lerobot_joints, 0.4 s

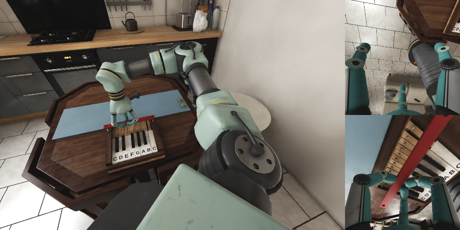R joints 102 52 -109 100 -110 96 54, 487 -309 831, -5 3 -100, -78 62 6, 16, tips 0 -23 133, 9 9 130, -8 9 130. L joints 122 24 -100 77 -106 125 -80, 524 136 1081, 0 0 -100, 0 -100 0, 142, tips 0 82 147, 71 -41 147, -71 -41 147. Torso joints 252. Base. Head -56 43. Camera 72 -70 1292, 41 -61 -68, -83 -56 0
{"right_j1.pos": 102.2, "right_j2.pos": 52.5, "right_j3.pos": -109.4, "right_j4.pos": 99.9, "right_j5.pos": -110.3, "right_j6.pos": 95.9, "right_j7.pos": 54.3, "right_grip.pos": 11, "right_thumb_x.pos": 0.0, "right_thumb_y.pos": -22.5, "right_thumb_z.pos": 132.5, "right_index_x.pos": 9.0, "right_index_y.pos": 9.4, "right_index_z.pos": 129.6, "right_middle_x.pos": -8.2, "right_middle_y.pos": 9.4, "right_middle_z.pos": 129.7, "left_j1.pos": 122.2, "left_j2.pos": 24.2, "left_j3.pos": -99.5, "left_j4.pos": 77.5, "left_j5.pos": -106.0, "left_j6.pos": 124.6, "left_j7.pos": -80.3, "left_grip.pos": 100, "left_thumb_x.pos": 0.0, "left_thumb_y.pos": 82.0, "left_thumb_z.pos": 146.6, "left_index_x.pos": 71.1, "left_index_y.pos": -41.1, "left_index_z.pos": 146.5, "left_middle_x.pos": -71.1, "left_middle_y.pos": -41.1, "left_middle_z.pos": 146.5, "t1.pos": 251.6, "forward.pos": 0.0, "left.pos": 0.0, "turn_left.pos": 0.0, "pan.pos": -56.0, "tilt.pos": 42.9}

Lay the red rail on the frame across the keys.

{"right_j1.pos": 101.3, "right_j2.pos": 52.2, "right_j3.pos": -109.5, "right_j4.pos": 99.4, "right_j5.pos": -110.2, "right_j6.pos": 95.4, "right_j7.pos": 54.2, "right_grip.pos": 1, "right_thumb_x.pos": 0.0, "right_thumb_y.pos": -14.3, "right_thumb_z.pos": 127.8, "right_index_x.pos": 7.2, "right_index_y.pos": 4.6, "right_index_z.pos": 127.0, "right_middle_x.pos": -6.7, "right_middle_y.pos": 4.5, "right_middle_z.pos": 127.3, "left_j1.pos": 122.2, "left_j2.pos": 24.2, "left_j3.pos": -99.5, "left_j4.pos": 77.5, "left_j5.pos": -106.0, "left_j6.pos": 124.6, "left_j7.pos": -80.3, "left_grip.pos": 100, "left_thumb_x.pos": 0.0, "left_thumb_y.pos": 82.0, "left_thumb_z.pos": 146.6, "left_index_x.pos": 71.1, "left_index_y.pos": -41.1, "left_index_z.pos": 146.5, "left_middle_x.pos": -71.1, "left_middle_y.pos": -41.1, "left_middle_z.pos": 146.5, "t1.pos": 251.5, "forward.pos": -0.1, "left.pos": -0.1, "turn_left.pos": 0.0, "pan.pos": -56.0, "tilt.pos": 42.9}
